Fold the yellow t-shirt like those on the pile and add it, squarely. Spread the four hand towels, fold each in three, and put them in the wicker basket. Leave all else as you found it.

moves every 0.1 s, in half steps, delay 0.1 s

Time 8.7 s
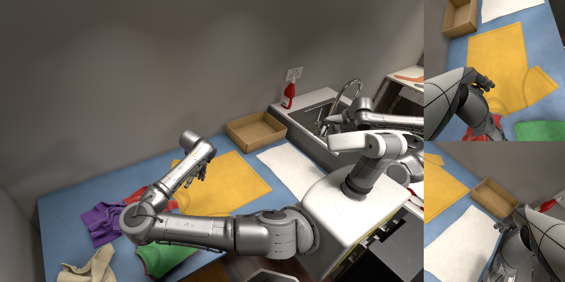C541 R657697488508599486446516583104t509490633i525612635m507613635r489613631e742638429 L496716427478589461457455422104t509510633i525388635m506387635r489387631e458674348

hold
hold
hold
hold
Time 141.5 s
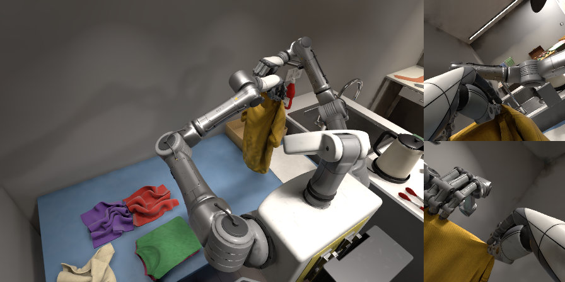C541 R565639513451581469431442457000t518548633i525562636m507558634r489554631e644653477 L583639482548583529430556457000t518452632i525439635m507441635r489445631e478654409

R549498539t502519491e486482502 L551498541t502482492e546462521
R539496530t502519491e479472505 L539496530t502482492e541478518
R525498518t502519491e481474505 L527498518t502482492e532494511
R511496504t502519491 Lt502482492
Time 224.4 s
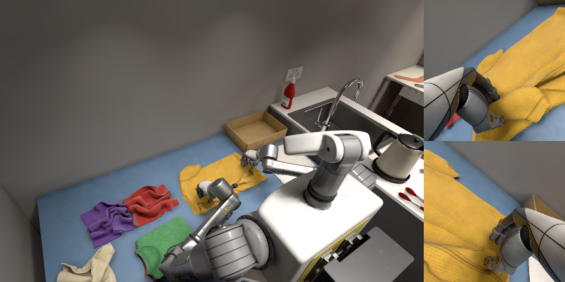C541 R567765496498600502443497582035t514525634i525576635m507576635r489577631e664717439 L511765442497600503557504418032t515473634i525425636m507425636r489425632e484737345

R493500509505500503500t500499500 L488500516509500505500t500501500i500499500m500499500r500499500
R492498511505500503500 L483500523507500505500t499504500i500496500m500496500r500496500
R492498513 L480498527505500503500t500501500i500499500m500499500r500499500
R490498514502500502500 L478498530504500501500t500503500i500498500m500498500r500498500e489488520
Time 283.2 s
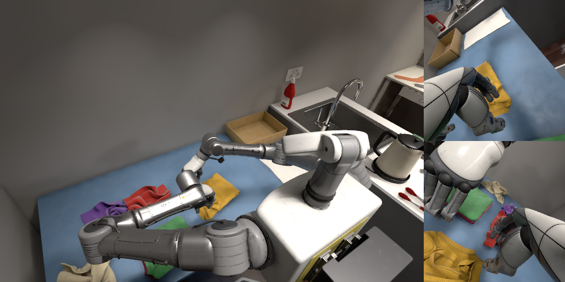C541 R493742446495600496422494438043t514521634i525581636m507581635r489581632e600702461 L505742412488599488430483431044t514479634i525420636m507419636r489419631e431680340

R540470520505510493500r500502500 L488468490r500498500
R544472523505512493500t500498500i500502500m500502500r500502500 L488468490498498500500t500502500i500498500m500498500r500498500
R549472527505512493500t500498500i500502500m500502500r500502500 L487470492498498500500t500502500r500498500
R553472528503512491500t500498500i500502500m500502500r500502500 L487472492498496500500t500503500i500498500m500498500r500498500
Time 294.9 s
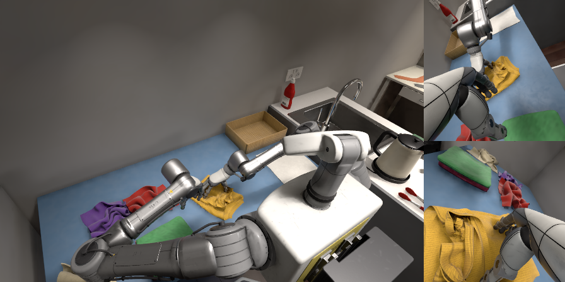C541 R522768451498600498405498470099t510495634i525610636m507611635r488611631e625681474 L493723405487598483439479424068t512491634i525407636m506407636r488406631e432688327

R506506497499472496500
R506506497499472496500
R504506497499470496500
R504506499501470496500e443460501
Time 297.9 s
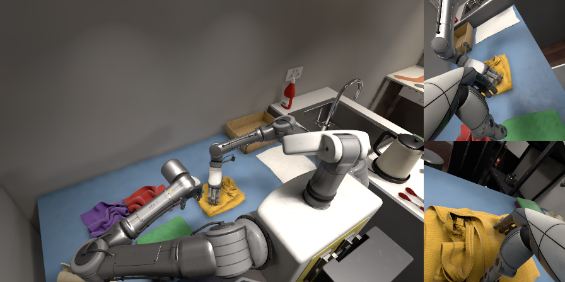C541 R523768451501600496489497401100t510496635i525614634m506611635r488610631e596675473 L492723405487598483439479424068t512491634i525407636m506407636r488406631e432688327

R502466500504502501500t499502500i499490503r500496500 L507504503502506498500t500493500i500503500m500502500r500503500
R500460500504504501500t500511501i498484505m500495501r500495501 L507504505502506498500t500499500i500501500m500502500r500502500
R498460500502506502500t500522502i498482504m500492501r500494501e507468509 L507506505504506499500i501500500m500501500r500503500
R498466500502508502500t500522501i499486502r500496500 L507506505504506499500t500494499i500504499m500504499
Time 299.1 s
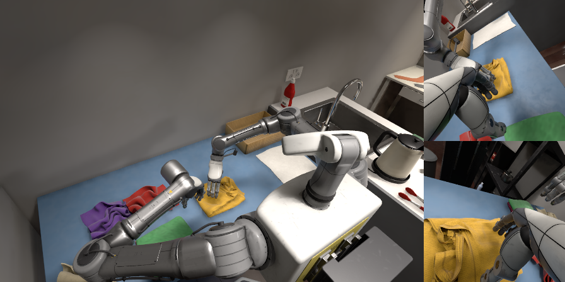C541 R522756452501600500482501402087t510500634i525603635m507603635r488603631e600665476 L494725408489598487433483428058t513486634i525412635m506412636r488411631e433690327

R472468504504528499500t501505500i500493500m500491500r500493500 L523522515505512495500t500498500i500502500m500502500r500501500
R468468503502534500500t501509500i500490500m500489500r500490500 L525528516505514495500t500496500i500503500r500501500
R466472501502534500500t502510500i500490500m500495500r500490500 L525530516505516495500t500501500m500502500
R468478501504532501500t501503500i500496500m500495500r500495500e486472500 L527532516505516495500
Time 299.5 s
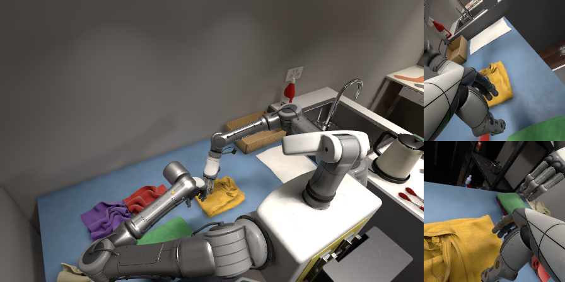C541 R516750453502600503464503407073t511506634i525596636m507593635r488595631e599661476 L498730411490599491426487434050t513481634i525416635m506415636r488415631e435694330

R467484499502532502500t501503500i500496500r500497500 L525534516505512495500
R469488499502530500500t500502500i500499500m500499500 L525536516505510493500
R471494498502528500500t500510500i500495500m500498500 L525538514505510493500
R471496498500528502500t500501500i500499500m500499500 L525538514507508493500
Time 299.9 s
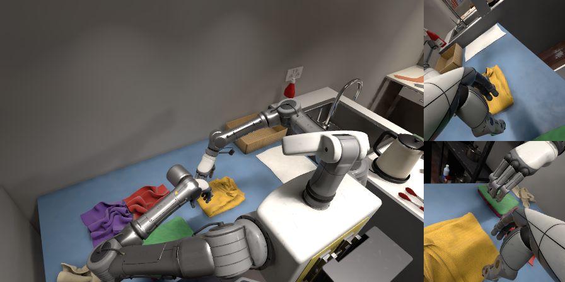C541 R509747453503600504444505418062t512511634i524590636m507589635r488589631e596655476 L503738415494600495420492441049t513482634i525416635m506416636r488416631e438700332

R471500496500528502500t500504500i500498500m500498500 L525540514505506495500
R473508496500526502500t500498500r500499500 L525542514505506493500
R475522494500526502500 L521544515505504493500
R475534496498524502500t500501500i500497500m500498500r500497500e472508490 L520548513505504493500
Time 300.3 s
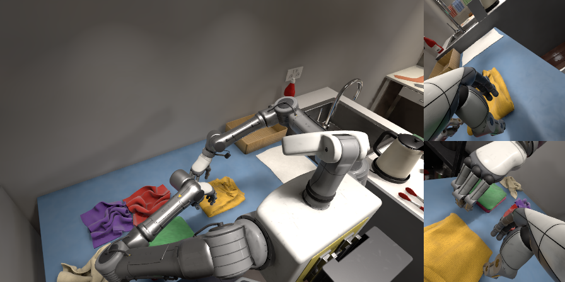C541 R502748453504600503427505432056t513515634i524587636m507587635r488589631e592653475 L508748419499600499416499446049t513482634i525416635m506416636r488416631e443707333

R475546494499522504500t500505500e470518489 L522550511505502495500
R479548493499520504500t500501500i500499500r500499500e472524488 L520546509505502495500
R485542492499516504500t500501500i500499500r500498500 L515538508503502495500
R491528497501510504500t500507499i500495499m500497499 L511524504503500495500
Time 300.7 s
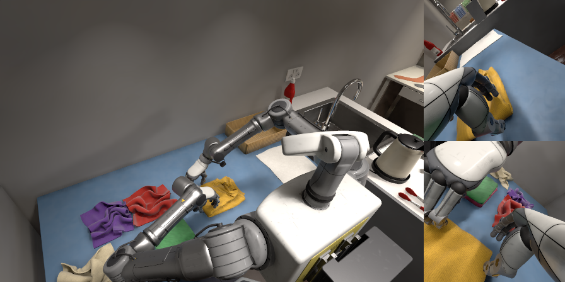C541 R496757452503600501417503445052t513517634i524585636m507585635r488586632e586656473 L512758421503600502415504448049t513482634i525416635m506416636r488416631e448713333

R499514496t500501500i500499500m500499500r500499500 L506510501
Rm500499500r500499500
Ri500502500
hold
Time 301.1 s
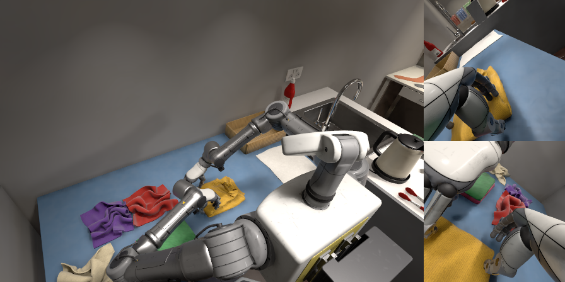C541 R495760451502600501415502447048t513520634i525583636m507584635r489585632e585657472 L513760422505600503415505447049t513482634i525416635m506416636r488416631e449714332

R502500500 L502502500
R502506500 L502506500
R504512497500502500500 L504512501
R504518497 L504516501500500502500
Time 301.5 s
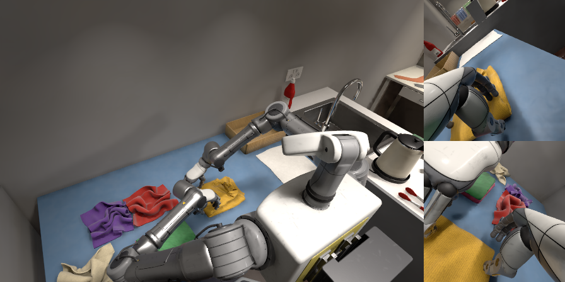C541 R495761452501600501415502447050t513518634i524584635m507584635r489584632e585658472 L513761422505600503415505447049t513482634i525416635m506416636r488416631e449714332

R504520499 L506520501
R504522499 L506522501
R504518497 L506520501
R504514497 L504516501
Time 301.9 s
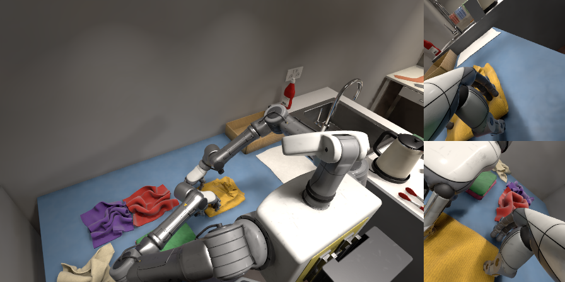C541 R495766452502600501415502448050t513518634i524584635m507584635r489584632e585661472 L514766423504600503415505447049t513482634i525416635m506416636r488416631e450716332

R504510499 L504510499
hold
hold
R502498498 Lm501499500
hold
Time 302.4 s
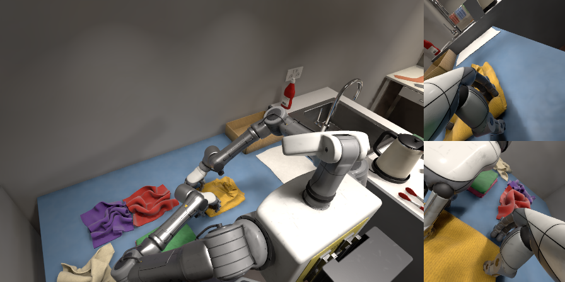C541 R495768452502600501415502448050t513518634i524584635m507584635r489584632e584663471 L514768423504600503415505447049t513482634i525417635m507417635r488416631e451717332

hold
R504500497 L502502500
R504502497 L502504500m500498500
R502504498 L502504500i500499500m500498501
R502504498
L502504500
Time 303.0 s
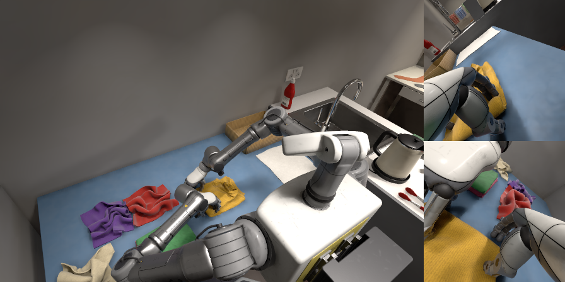C541 R495768452502600501415502448050t513518634i524584635m507584635r489584632e584664471 L514768423504600503415505447049t513482634i525417635m507417635r488416631e451717332

Rt500502500i500498500m500498500r500498500 Lt500498500i500502500m500501501r500502500
R504504499t500504500m500499500r500495500 L504504499t500496499r500505500
R506504501t500501500i501500500r500498500 L506504501t500499500i500500501m500500501r500502500
R508504501t501504500i500498500m500497500r500498500 L506506501t500498500i500503500m500502500r500502500
R508504501t501505500i500495500m500495500r500497500 L506504501t500496500m500501500r500503500
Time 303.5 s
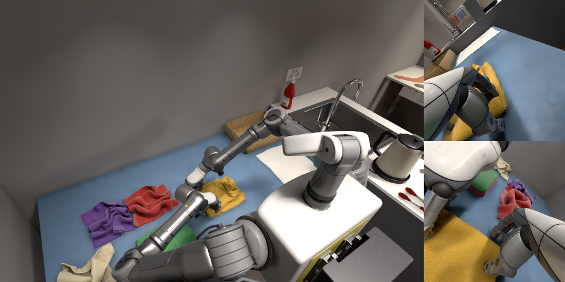C541 R496768452502600501415502448047t513519634i525583635m507583635r489581632e584664471 L515768423504600503415506447044t514479634i525418635m507419635r488419632e452717332

R508502501i500495500 L506504501t500501500m500499501r500501500
R508502501t501504500i500495500m500495500r500495500 L507504503t500498500i500504500m500502501r500503500
R508504501t500501500i500499500m500499500 Lt500497500i500504500m500503501r500503500
Rt501510498i500495499m500497499r500495500 L506504501i500504500m500503501r500505500
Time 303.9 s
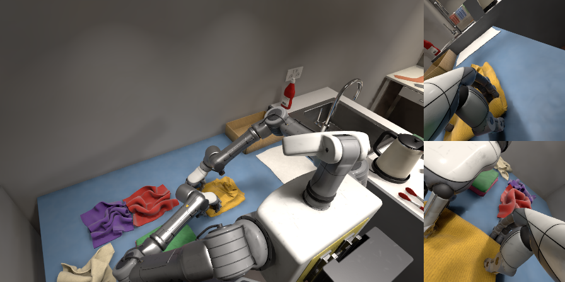C541 R497768453502600501415502448038t514523634i525578635m507578635r489578632e585664472 L516768424504600503415505447040t514478634i525422635m506422634r489421631e452718333

R508504499t502520495i499489497m500494498r500496500 L506504501t501496500i500504500m500503501
R508504499t502527492i499485496m500492498 L506504501t501496500i500504500m500503501r500504500
R508504499t502522493i499488497m500493498r500497500 L504504501i500503500m500502501
R506502499t500514495i499491498m500494499r500496500 L504506501t501496500i500504500m500502501r500504500
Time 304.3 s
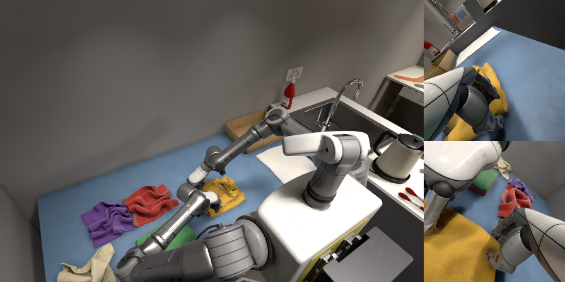C541 R498769453502600501415502448009t518543629i524566632m507570633r489572632e587664472 L517768424504600503415506447029t515473634i525427635m506428634r489427631e453718334

R506500501t499510497i499492498m500495499r500495500 L506506501t501496500m500502501
R506502501t500510497i499491498m500495500r500496500 L506504501t501496500i500504500m500502501r500504500
R506502501t500512496i499490498m500495500r500496500 Lt501496500i500503500m500502501
R506504501t500512495i499488497m500495499r500497500 L504506501t501495500i500504500m500502501r500504500
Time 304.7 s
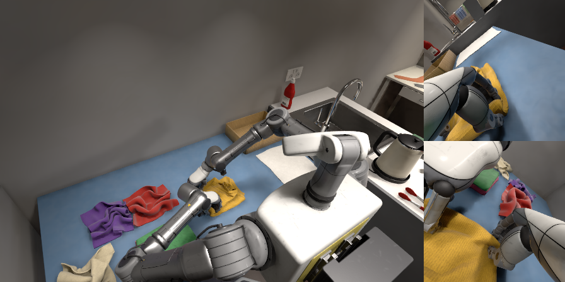C541 R498769453501600501415502448005t518545629i524566633m507567633r489568632e587665472 L518768425504600503415505447023t515471634i525431635m506431634r489431631e453719335

R508504501t500513495m499494498r500497500 L506506501t501495500m500502501
R509504503t500514495i499487496m499494498r500497500 L506506501t501494500i500505500m500502502r500504500
R509506503t500514495 L506506501t501493500m500502502
R509506503t500514494i498486496m500493498r500498500 L506506501t500497499i500505500m500502501r500504500
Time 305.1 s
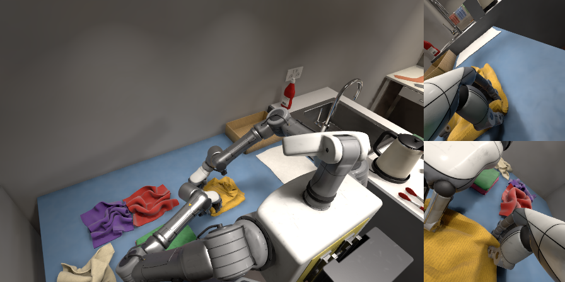C541 R499769454501600501415502448003t518546630i525566634m506566634r489563632e588665473 L518768425504600503415505447018t515469635i525435636m506435634r489435631e454719335

R509506503t501515494r500498500 L506506501m500503501
R509506505t501515494i498485495 L506508501t502486496i499505498m500501500r500505500
Rt501515494m500492498 L504506501t503474493i498510496m500503499
Rt501516493m500492497r500499500 L502506500t504465488i498514494m500504498
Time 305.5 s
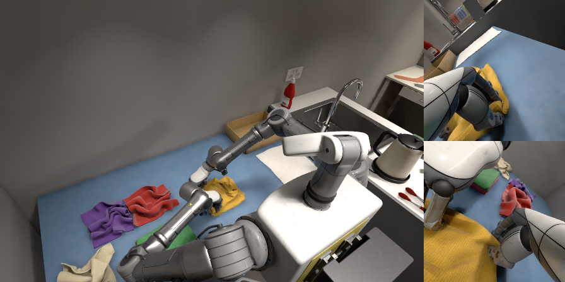C541 R500769454501600501415502448003t518546630i525566635m506565635r489561632e589665473 L519768426504600503415505447012t516467634i525439635m506439634r489440631e454719336

Rt501516493i498484495m500491497r500499500 Lt503470488r500501500
Rt501516493 Lt503473488m500505498
Rt501516493r500499500 Lt503473488
R506506501t501517493i498484494r500499500 Lt503473489i497514494m499506498
R506504501t501517493 Lt503473489r500502500
Rt501517493m499491497 Lt503473489
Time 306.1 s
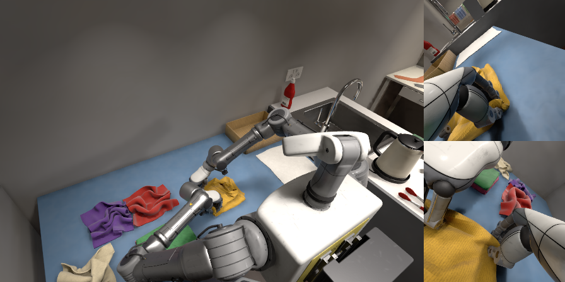C541 R500769454501600501415502448003t518546631i525565635m507565635r489560632e589665473 L519768426504600503415505447006t517461634i525439635m506438634r489441632e454719336

Rt501518492i497484494r500499500 Lt503473489
Rt501518492m499490496 Lt503473489
Rt501518492 Lt503473488
Rt501518492i498483494 Lt503473488i497515494
Rt501518492 Lt503473488m500507498
R504498501t501518492 L504500499t503473489
R507484503t501519492 L504486499t503473489
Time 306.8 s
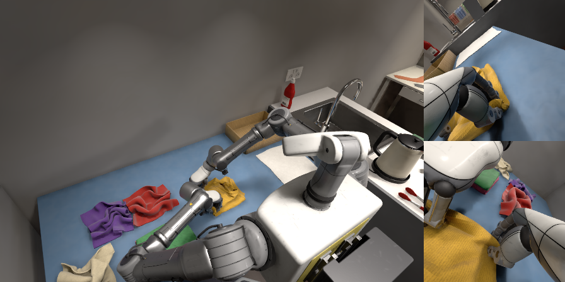C541 R500769454501600501415502448003t518546631i524565635m506564635r489559632e589665473 L519768426504600503415505448006t517460634i525439635m506438634r489441632e454719336

R507468505500500502500t501519492r500499500 L506470499t503473489
R507452505t502520492 L508458501t503473488r500502499
R509444503t502520491m500491496 L510450500t503473488
R508442501t502520491i498483493e513468508 L508446499t503473489
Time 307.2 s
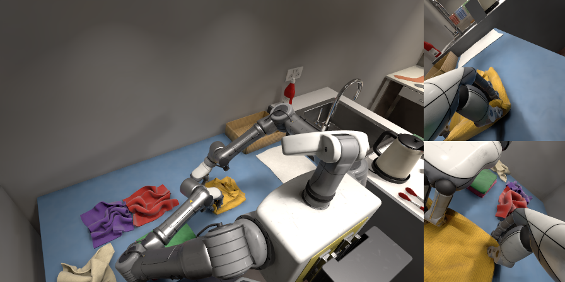C541 R502761456501600501415501448003t518545632i524564636m506564635r489558632e593659475 L520760426504600503415505447005t517460634i525439635m506438635r489442632e453717338

R506444501498500502500t502520491e511466506 L506446497498502498500t503473489
R504444499t502520491e515468506 L504448499t503473489i497516494
R502444500t502520491e511470504 L502448498t503473488m500508497
R502444498t502520491 L501446496t503473488r500502499
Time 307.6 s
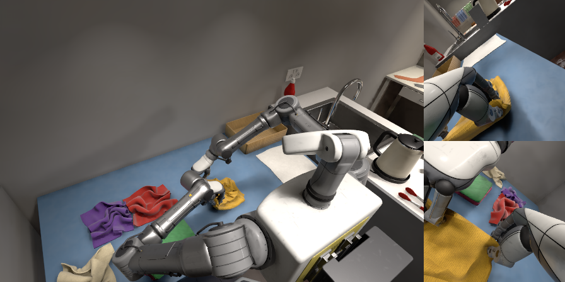C541 R502749456500600500415500448003t518545632i524564635m506564635r489558632e596650476 L521749426505600502415505448005t517459634i524439635m506438635r489442632e450712341

R499442496498500502500t502520491 L501442496t503472488i498517493
R499442494t502520491 L501444496502500498500t503472488m499508497r500503500
R499444496498500502500t502520491 L499444496t503472488
R499444494t502520491e506478501 L497444494502500498500t503472488
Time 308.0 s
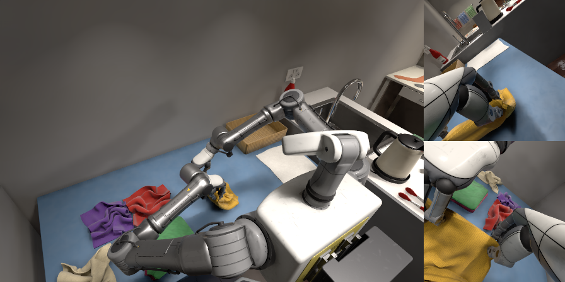C541 R502739456498600500415498448003t518545632i524564635m506564635r489558632e598645477 L521739426506600503415506448005t517460634i526440635m507438635r488442632e447709343

R497446494498500502500t502520491e504474499 L497446492502500498500t503472487m500509496
R497446492t502520491 L499446492t503472487
R496446490498500502500t502520491 L498446490499500496500t503472487
R496446490496500503500t502520491m500490496 L494448491t503472488
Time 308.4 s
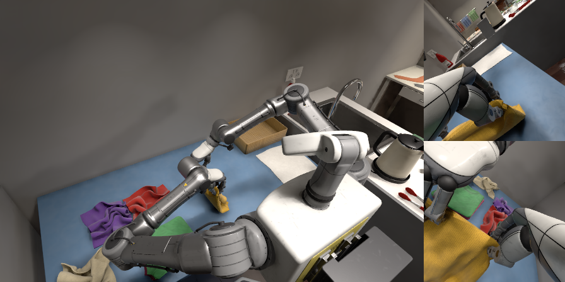C541 R501727455497600499415497448003t518545632i524564635m506564635r489558632e600638477 L520727425507600504415508448005t517460634i527440635m507438635r488443633e444704344

R494448489497498505500t502520491 L494450487500500498500t503472488
R490448485t502520491 L490450485502500498500t503472488
R487450482497500505500t502520491e495482497 L487448482502498498500t503472488
R486450478497500505500t502520491r500499500 L484450478502498498500t503472488
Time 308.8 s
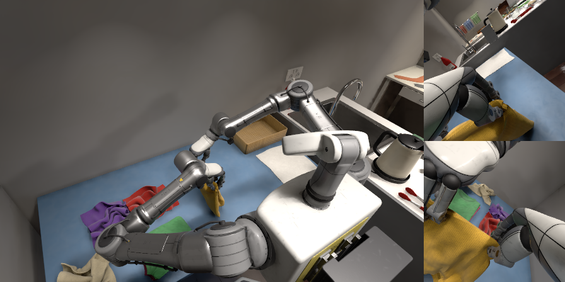C541 R499716452494600497415493447003t518545632i524564635m506563636r489558632e602634477 L518717422509599505415510448005t517460634i527440635m507438635r488443633e440698344

R486450476497498507500t502520491 L484450476502500498500t503472488
R484450476497498507500t502520491 L484452476499500496500t503472488e483474480
R484456478497498507500t502520491 L484456478499498496500t503472488e487480482
R487466482497500505500t502520491 L487466484t503472488e485478484
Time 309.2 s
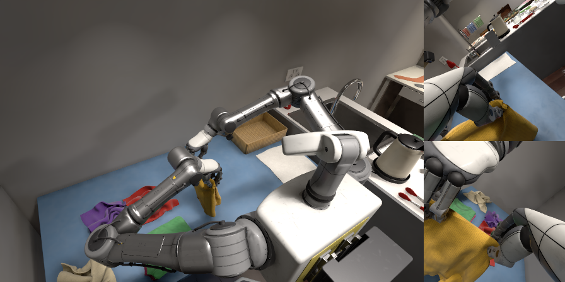C541 R495706448490599495416488446003t518545632i524564635m506563636r489557632e602629476 L514706418511599506416513447005t517460634i527440635m507438635r488443633e436691340

R492478487496500503500t502520491 L492478489t503472488e491484493
R499488494t502520491 L497488494500500500500t503472488
Rt502520491 L502496498t503472488
Rt502520491 Lt503472488
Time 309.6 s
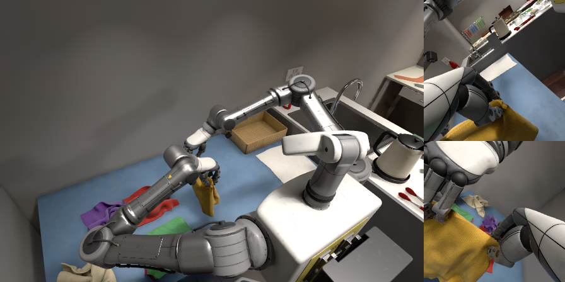C541 R493703446488599493417486447002t518545632i524564635m506564636r489557632e601627476 L512702416512599507417513447005t517460634i527440635m507438635r488443633e434688338

Rt502520491 Lt503472488
Rt502520491 Lt503472488
Rt502520491 Lt503472488
Rt502520491 Lt503472488
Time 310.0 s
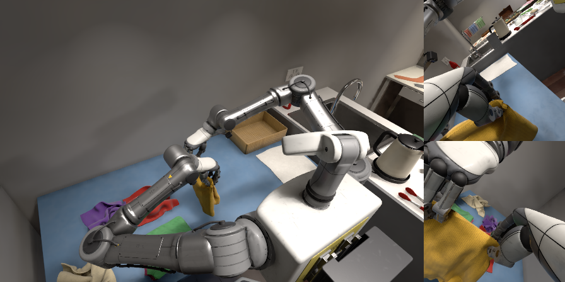C541 R493703446488599493417486447002t518545632i524564635m506564636r489557632e601627476 L512703416512599507417513447005t517460634i527440635m507438635r488443633e434688338

Rt502520491 Lt503472488
Rt502520491 Lt503472488
Rt502520491 Lt503472488
R502500498t502520491 Lt503472488
Rt502520491e494500501 Lt503472488e503498495
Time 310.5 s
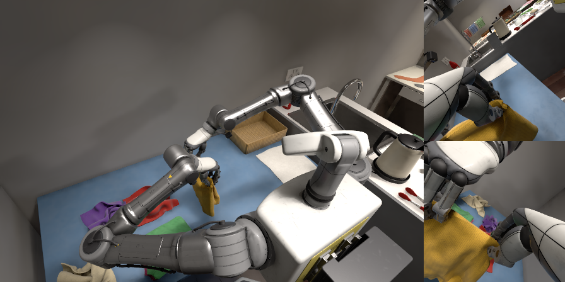C541 R493703446488599493417486447002t518545632i524564635m506564636r489557632e601628476 L512703416512599507417513447005t517460634i527440635m507438635r488443633e434688338

Rt502520491e494496501 L502500498t503472488e505494493
Rt502520491e494494503 Lt503472488e507492491
Rt502520491e492494503 L504502497t503472488e507492491
Rt502520491e492490501 Lt503472488e509488491
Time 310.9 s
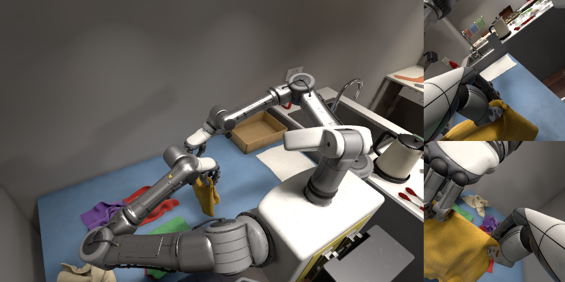C541 R493703446488599493417486447002t518545632i524564635m506564636r489557632e601626476 L512703416512599507417514447005t517460634i527440635m507438635r488443633e434687336

Rt502520491e490490502 Lt503472488e508486489
Rt502520491e490488502 Lt503472488e510484486
Rt502520491e490488502 Lt503472488e512484486
Rt502520491e490488502 Lt503472488e512482486
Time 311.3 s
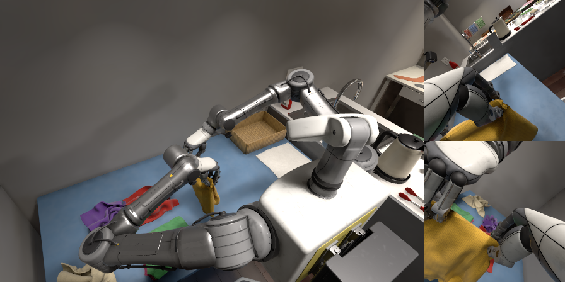C541 R493703446488599493417486447002t518545632i524564635m506564636r489557632e599622476 L512703416512599506416513447005t517460634i527440635m507438635r488443633e436684334

Rt502520491e490488502 Lt503472488e512480486
Rt502520491e490488502 Lt503472488e512480488
Rt502520491e490488500 Lt503472488e510480488
Rt502520491e492490499 Lt503472488e511482490
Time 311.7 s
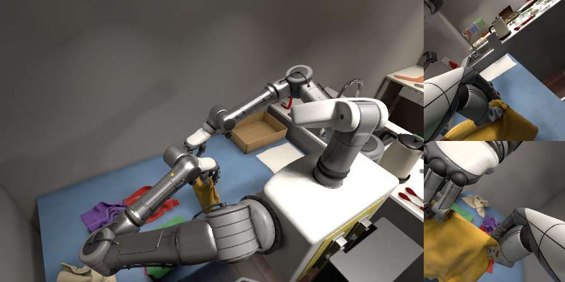C541 R493703446488599493417486447002t518545632i524564635m506563636r489557632e597617476 L512703416512599506417513447005t517460634i527440635m507438635r488443633e439679330

Rt502520491e492494499 Lt503472488e511482490
Rt502520491e494494501 Lt503472488e509484493
Rt502520491e496496501 L504496499t503472488e507486495
Rt502520491 Lt503472488e504488497
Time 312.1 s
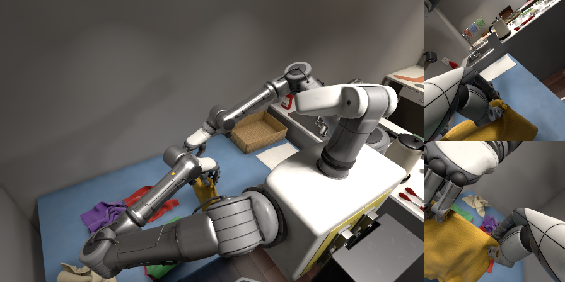C541 R493703446488599493417486446002t518545632i524564635m506563636r489557632e595615476 L512703416512599506417513447005t517460634i527440635m507438635r488443633e441676328

R504496497t502520491 Lt503472488
Rt502520491e498502500 Lt503472487e502496500
Rt502520491 Lt503472487
R502496498t502520491 L502496498t503472488
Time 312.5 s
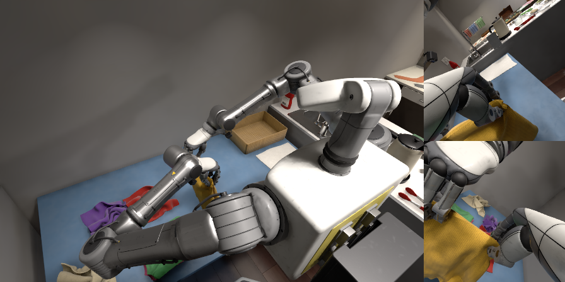C541 R493703446488599493417486447002t518545632i524564635m506563636r489557632e595613476 L512703416512599507417513447005t517460634i527440635m507438635r488443633e442675327

Rt502520491 Lt503472488
Rt502520491 Lt503472488
Rt502520491 Lt503472488
Rt502520491 Lt503472488
Rt502520491 Lt503472488
Rt502520491 Lt503472488
Rt502520491 Lt503472488
Rt502520491 Lt503472488
Rt502520491 Lt503472488
Rt502520491 Lt503472488
R496494488500500502500t502520491 L496496490502500500500t503472488
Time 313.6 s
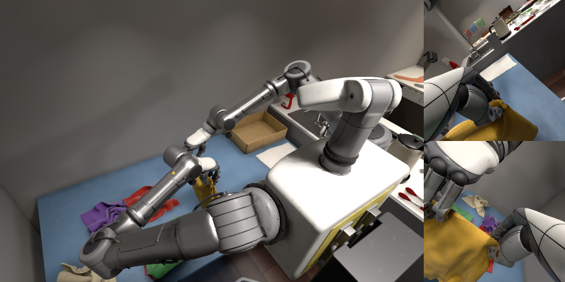C541 R493703446488599493417486446002t518545632i524564635m506563636r489557632e595613476 L512703416512599507417513447005t517460634i527440635m507438635r488443633e442674327

R487490480498500502500t502520491 L489492480t503472488
R476486465497498505500t502520491 L476486465502498498500t503472488
R469484456497498505500t502520491 L469484454501498496500t503472488
R466482451497498505500t502520491e459492486 L464484451503498495500t503472488
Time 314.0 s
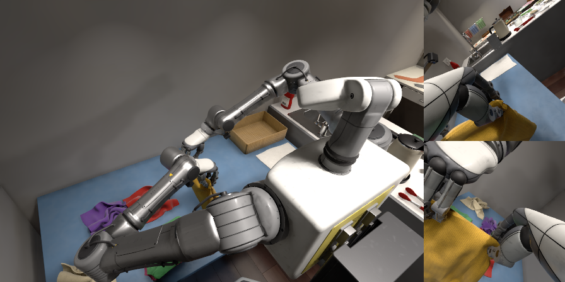C541 R490701442487599491417484446002t518545632i524564635m506564636r489557632e592613475 L509701412512599508417515446005t517460634i527440635m507438635r488442633e440672322

R464484451497500505500t502520491e455484483 L464486451t503472488
R464484451497500507500t502520491 L464486453502500498500t503472488
R466484453497498507500t502520491e463506486 L467486455502498498500t503472488
R468488452t502520491e476532492 L466488453502498498500t503472488
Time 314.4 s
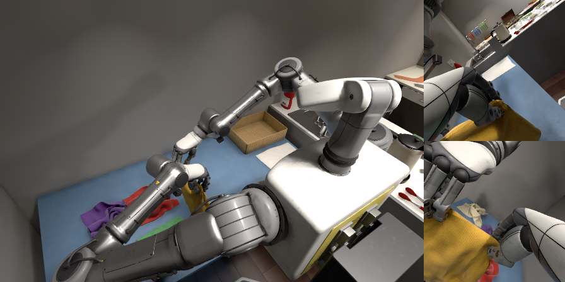C541 R482698432484598489418480446002t518545632i524564635m506564636r489557632e583609472 L501698402515598510418518446005t517460634i527440635m507438635r488442633e436664307

R468488450497500505500t502520491 L466490453t503472488
R466488451497500507500t502520491 L467490455500500498500t503472487
R464490451497498507500t502520491 L465492455500498498500t503472487
R464494453t502520491 L464494453t503472488
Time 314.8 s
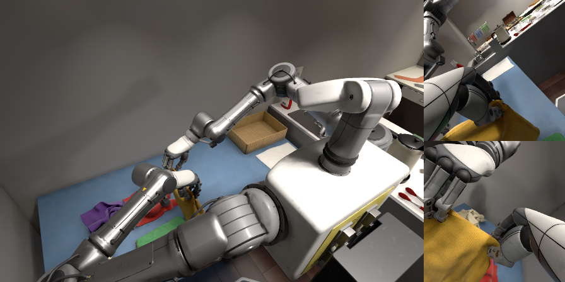C541 R474696422481597487419477445002t518545632i524564635m506564636r489557632e578615470 L493696392516598512419520445005t517460634i527440635m507438635r488442633e435653293

R464496451499500504500t502520491 L464496453t503472488
R464496453499500504500t502520491 L466498453500500498500t503472488
R466496453497498505500t502520491 L464498453t503472488
R466496453t502520491 L464498453t503472488
